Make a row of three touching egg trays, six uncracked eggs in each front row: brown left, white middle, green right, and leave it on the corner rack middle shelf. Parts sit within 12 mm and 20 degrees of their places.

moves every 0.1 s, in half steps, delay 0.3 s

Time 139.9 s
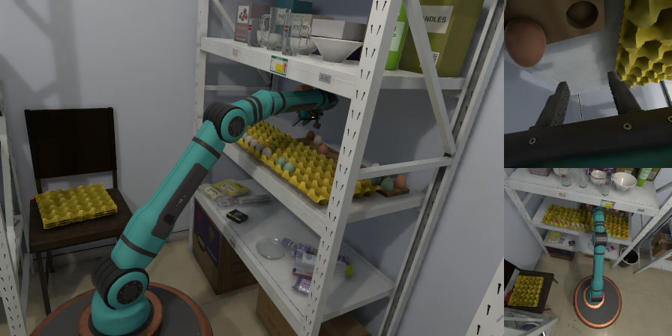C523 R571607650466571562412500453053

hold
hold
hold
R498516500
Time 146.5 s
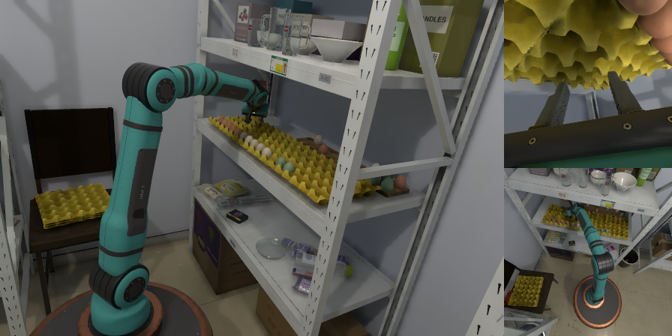C523 R517606639509570570401500513053

R604498423498544498500
R602498423500544498500
R604498423500544498500
R604500423500544498500
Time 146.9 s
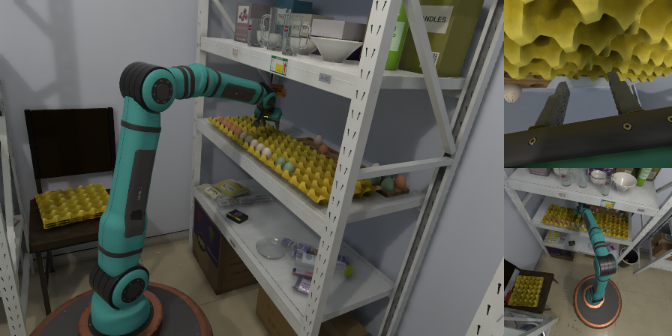C523 R537606626528571565408500540053

R606500424498544498500
R605500426498544500500
R603498425498544500500
R605498426500544498500
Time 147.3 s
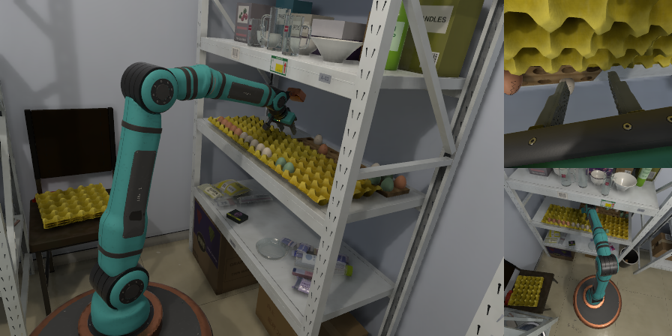C523 R556606613544570555422499563053

R603498425500544498500
R606500424498546498500
R603498425498546500500
R604498423498544498500
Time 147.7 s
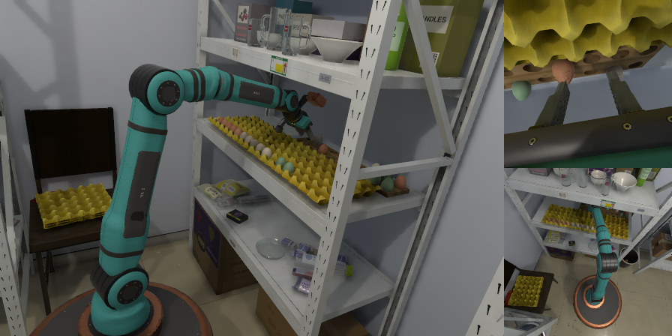C523 R572606601556571543439499580053

R603498425500544500500
R604498423500544498500
R601498425500544498500
R602498423498544498500
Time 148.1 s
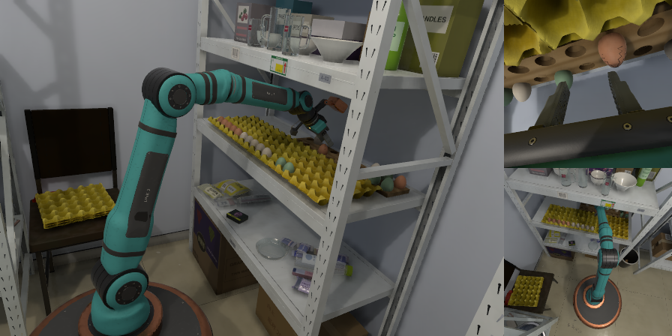C523 R594606586566571524467500594053

R600500423498544500500
R602500423498544500500
R599500425498544500500
R595498427498542500500
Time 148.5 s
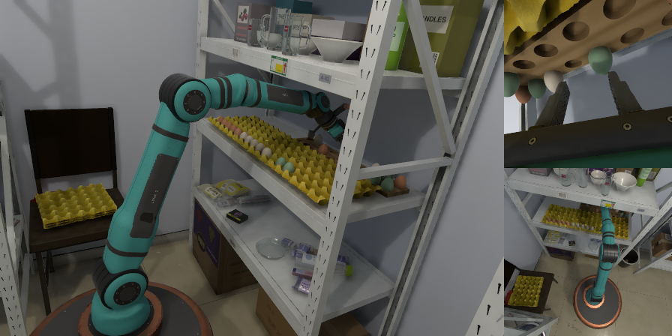C523 R613606573570571505494499600053

R576498441498536498500
R554498455498526498500
R529498475500514498500
R511496487500506500500
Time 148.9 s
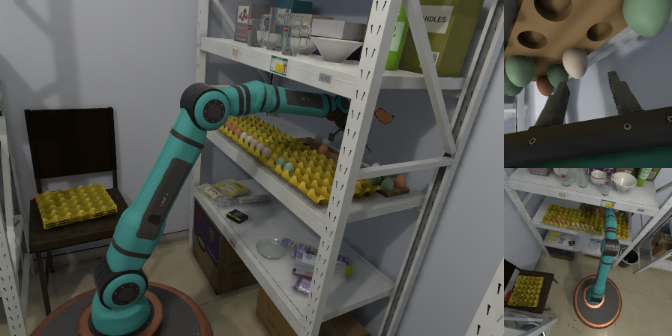C523 R631607560569571486520500598053

hold
hold
hold
hold
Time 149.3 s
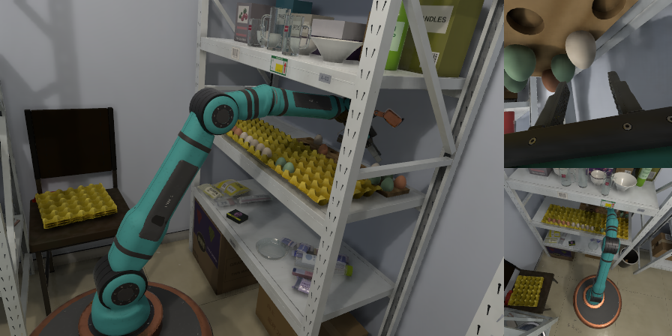C523 R636606555568571480529500596053

R500518498
R500538498500500500497
R500552496
R500548496500500500497
R498532496
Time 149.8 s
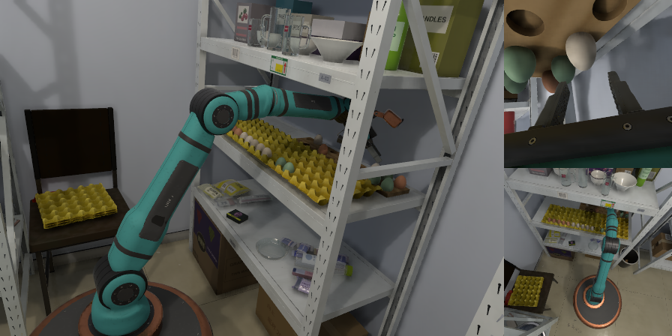C523 R636608555568571480529500596053

R498516498500500500497
R498502498
R498496498500500500497
hold
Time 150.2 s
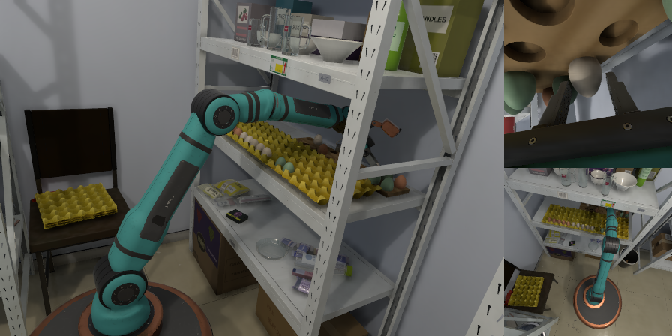C523 R636616555568571480529500596048

R500496498500500500497
hold
R498494498
R498474498
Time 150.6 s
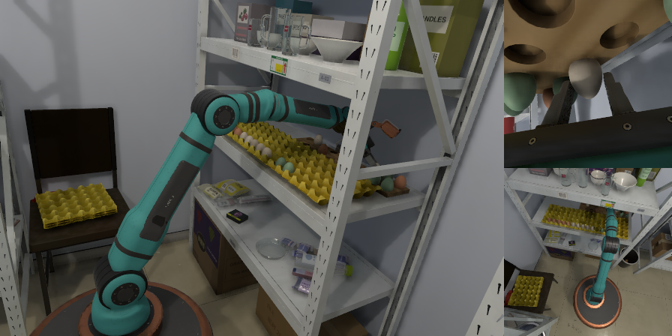C523 R636617555568571479529500596041

R494450497
R474426498502506498500
R446422497502512498500
R412442498500520500500
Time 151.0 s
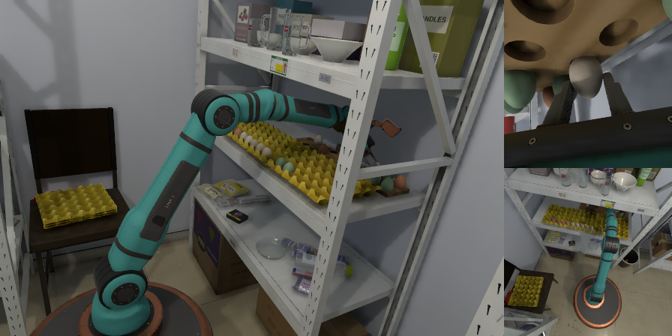C523 R636615555567571479529501596040

R388470497500524500500
R374492498500528500500
R370498498500528500500
R368498498500530500500
